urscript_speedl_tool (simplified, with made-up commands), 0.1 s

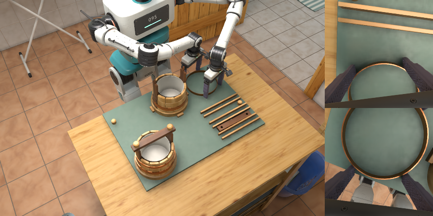R 131 1254 1130, -1 100 1, -69 0 -72, 112. L 243 1253 1022, 2 100 -1, -69 0 -72, 112. Base. Camera 1282, -2 81 58, 100 2 0

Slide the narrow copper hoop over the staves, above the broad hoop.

right: speedl(in_tool([-0.001, -0.001, -0.050, 0.00, 0.00, 0.00]), a=5)
right: rq_move(32)
left: speedl(in_tool([-0.001, -0.002, -0.045, 0.00, 0.00, 0.00]), a=5)
left: rq_move(32)
set_base([0.000, 0.000, 0.00])
